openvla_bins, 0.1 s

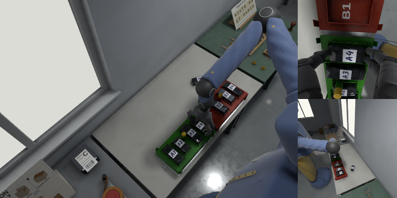R 294 151 1445, 5 53 85, 72 57 -40, 108, tips 0 -67 177, 15 64 178, -15 64 178. Base. Camera 1402, -6 -53 -84

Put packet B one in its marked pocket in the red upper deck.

128 124 123 128 128 128 182 128 128 128 128 128 128 128 128 128 128 128 128
